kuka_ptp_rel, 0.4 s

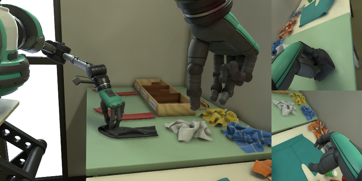R joints -4 103 23 101 112 -61 -12, 503 -380 278, -1 1 -100, 89 45 0, 49, tips 15 15 125, 23 79 126, 6 79 126, -10 40 66, -22 39 59. L joints 57 63 -72 128 60 -45 6, 397 85 29, 3 -6 -100, -52 85 -6, 4, tips 16 -39 123, 24 -58 125, 6 -58 125, -10 -41 61, -21 -39 55. Torso joints 219. Base. Camera 312 -685 377, 22 94 -26, 98 -21 4

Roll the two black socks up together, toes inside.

R: PTP_REL {A1 -0.12, A2 0.01, A3 -0.02, A4 -0.05, A5 0.03, A6 0.08, A7 -0.07}
L: PTP_REL {A1 2.68, A2 -1.19, A3 -0.28, A4 -0.04, A5 1.84, A6 -2.76, A7 0.85}
L: GRIP(19.1)
L: SET_thumb({thumb_x -0.8, thumb_y 3.2, thumb_z -0.7})
L: SET_index({index_x -0.5, index_y -3.2, index_z -0.5})
L: SET_middle({middle_x 0.8, middle_y -3.0, middle_z 0.3})
L: SET_ring({ring_x 0.1, ring_y 0.2, ring_z 1.8})
L: SET_little({little_x -0.9, little_y 0.1, little_z 2.8})
